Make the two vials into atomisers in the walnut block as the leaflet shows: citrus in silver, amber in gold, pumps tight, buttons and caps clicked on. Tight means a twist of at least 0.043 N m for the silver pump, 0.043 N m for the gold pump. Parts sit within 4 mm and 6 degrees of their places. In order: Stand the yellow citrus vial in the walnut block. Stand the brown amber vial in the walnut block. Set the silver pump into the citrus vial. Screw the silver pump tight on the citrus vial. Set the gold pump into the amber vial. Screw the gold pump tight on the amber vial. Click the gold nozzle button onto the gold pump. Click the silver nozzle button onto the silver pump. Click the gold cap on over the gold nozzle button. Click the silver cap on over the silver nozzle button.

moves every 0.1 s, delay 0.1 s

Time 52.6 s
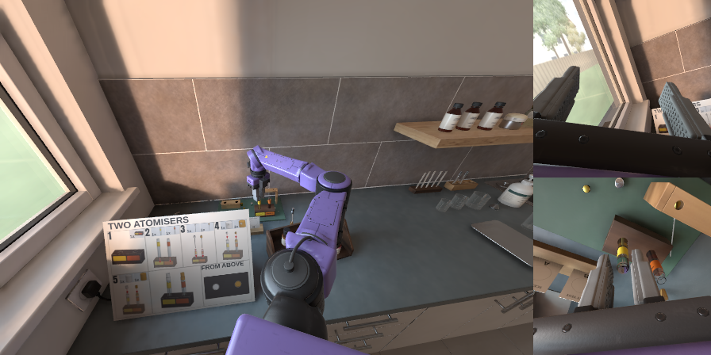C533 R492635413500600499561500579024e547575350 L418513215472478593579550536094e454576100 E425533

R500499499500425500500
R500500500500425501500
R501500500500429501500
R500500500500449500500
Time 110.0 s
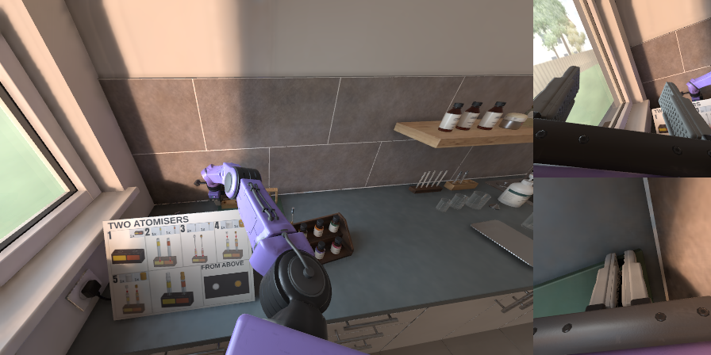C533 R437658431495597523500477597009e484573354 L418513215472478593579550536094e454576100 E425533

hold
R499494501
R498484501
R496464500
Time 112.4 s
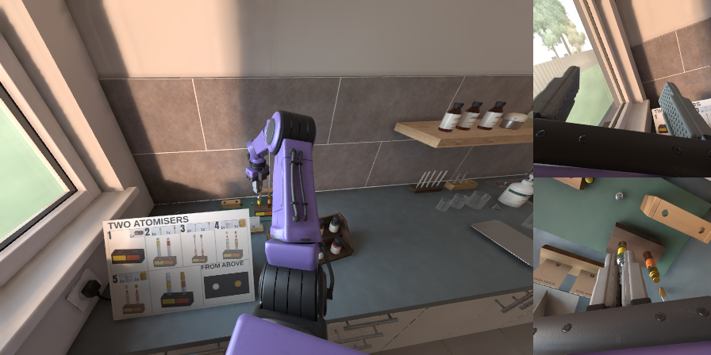C533 R491626416497600504578500562008e513533342 L418513215472478593579550536094e454576100 E425533

R499505497502500501500
R499505499
hold
R500502500
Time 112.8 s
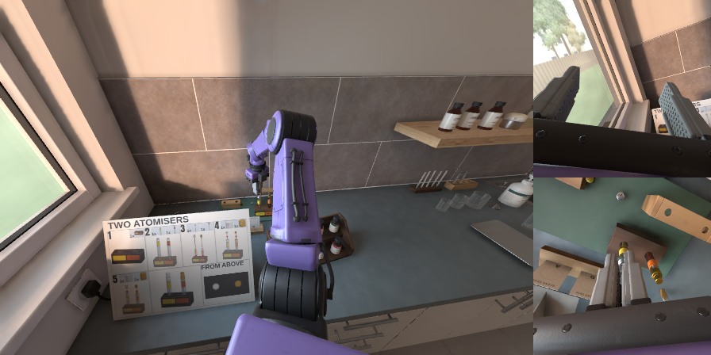C533 R490628415496600505578500562008e514533342 L418513215472478593579550536094e454576100 E425533

hold
hold
hold
R500501500
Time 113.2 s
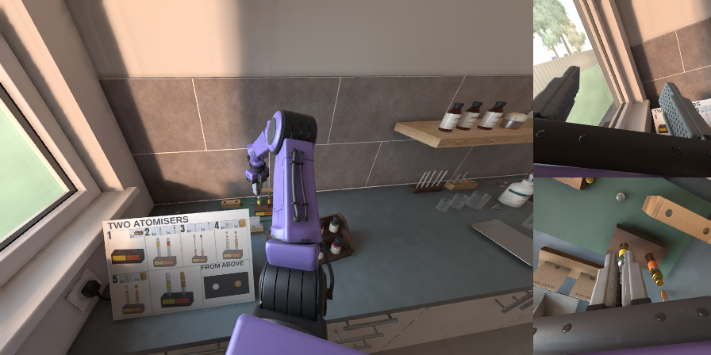C533 R490628415496600505578500562008e514533342 L418513215472478593579550536094e454576100 E425533

R500503500
R500507500
R500509500
R500509500
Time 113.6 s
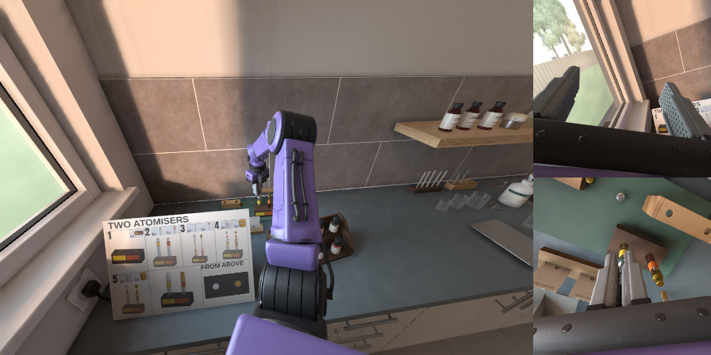C533 R490630415496600505578500562008e514533343 L418513215472478593579550536094e454576100 E425533

R500508500
hold
R500507501
hold
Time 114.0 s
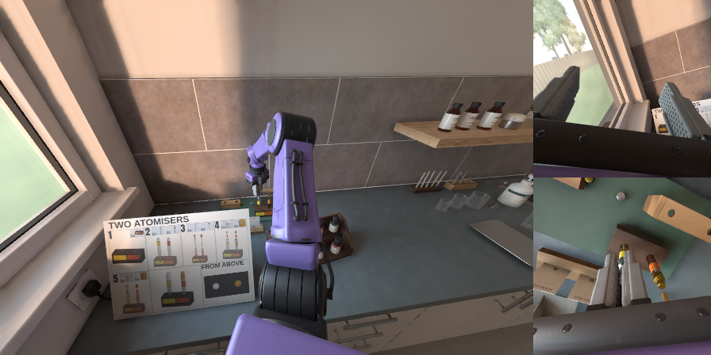C533 R490630416496600506578500562008e514534344 L418513215472477593579550536094e454576101 E425533

hold
hold
hold
R500503500
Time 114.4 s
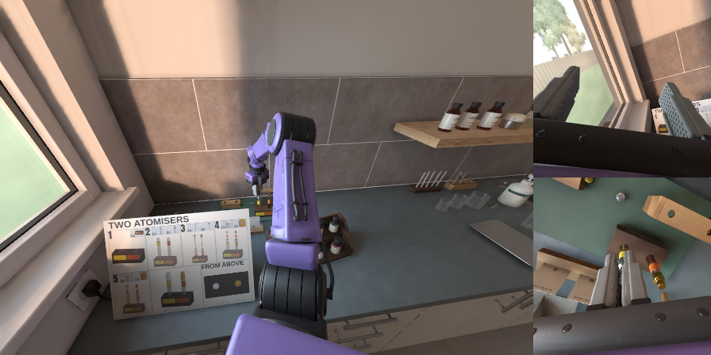C533 R490630416496600506578500562008e514534344 L418513215472477593579550536094e454576101 E425533

R500500500500500500512
hold
hold
hold
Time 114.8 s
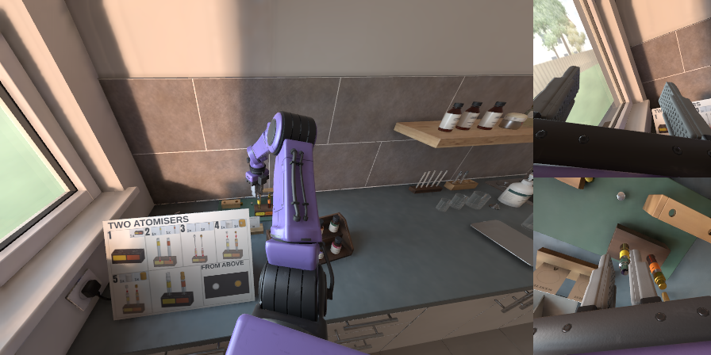C533 R490631415496600505578500562020e514533342 L418513215472478593579550536094e454576100 E425533

R500497499500499500500
R498495501500496500500
R494495505500490499500e496503503
R484507514499473498500e493518514
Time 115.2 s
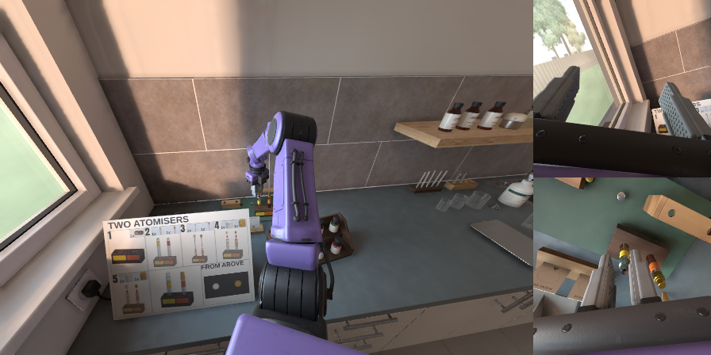C533 R490630415496600506577500564020e514533343 L418513215472477593579550536094e454576100 E425533

R474522523499456496500e489536526
R466536530498442496500e486555535
R463542533498438496500e481564534
R469543529498445497500
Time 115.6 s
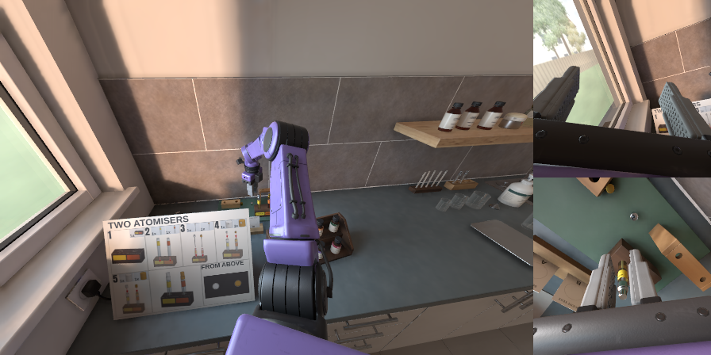C533 R481636423498600502538499593020e509548353 L418513215472478593579550536094e454576100 E425533

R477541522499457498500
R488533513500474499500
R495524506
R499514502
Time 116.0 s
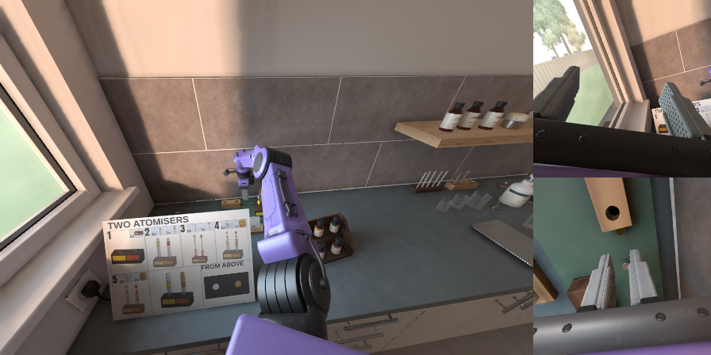C533 R474649429501600499492501600020e504564357 L418513215472478593579550536094e455576100 E425533

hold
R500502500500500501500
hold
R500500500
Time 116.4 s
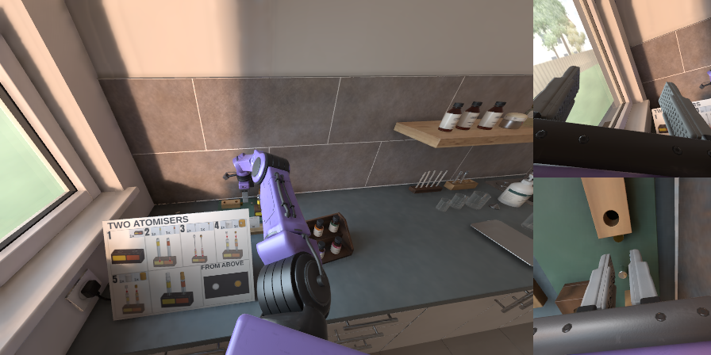C533 R474652430500600500490500600020e504565358 L418513215472478593579550536094e454576100 E425533

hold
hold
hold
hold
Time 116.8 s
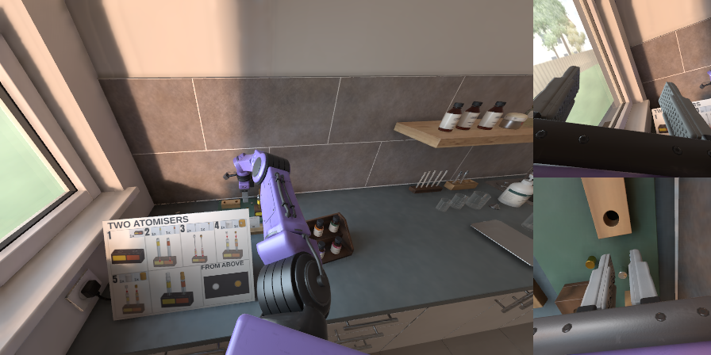C533 R474652430500600500490500600020e504565358 L418513215472478593579550536094e454576100 E425533

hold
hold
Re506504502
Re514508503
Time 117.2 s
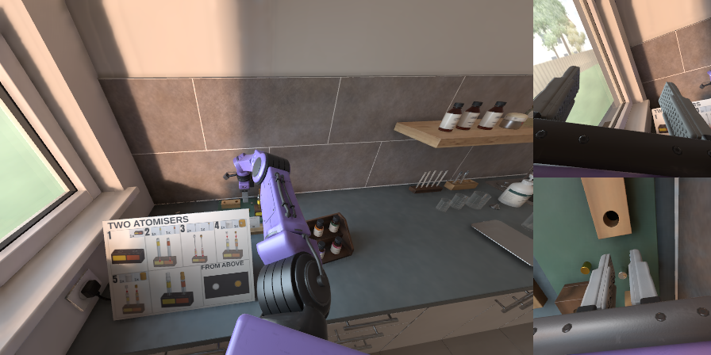C533 R474652430500600500490500600020e504565358 L418513215472478593579550536094e454576100 E425533

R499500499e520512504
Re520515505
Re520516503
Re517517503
